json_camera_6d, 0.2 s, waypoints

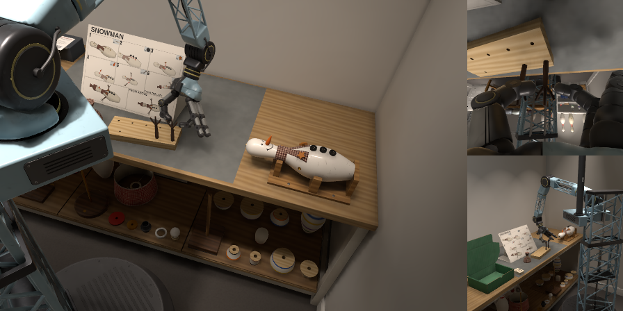R -215 -115 1293, -35 91 20, 88 40 -27, 32, tips 0 -29 158, 30 122 159, 0 26 160, -30 123 158. Base. Camera 961, 10 -70 -71
{"arm": {"position": [-0.215, -0.115, 1.293], "rotation": [0.321, -0.081, 0.944, 0.878, 0.397, -0.265], "gripper": 0.032, "thumb": [0.000, -0.029, 0.158], "index": [0.030, 0.122, 0.159], "middle": [0.000, 0.026, 0.160], "ring": [-0.030, 0.123, 0.158]}, "base": [0.000, 0.000, 0.000]}

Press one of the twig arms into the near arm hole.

{"arm": {"position": [-0.219, -0.101, 1.294], "rotation": [0.321, -0.081, 0.944, 0.878, 0.397, -0.265], "gripper": 0.032, "thumb": [0.000, -0.029, 0.158], "index": [0.030, 0.126, 0.156], "middle": [0.000, 0.027, 0.160], "ring": [-0.030, 0.126, 0.156]}, "base": [0.000, 0.000, 0.000]}
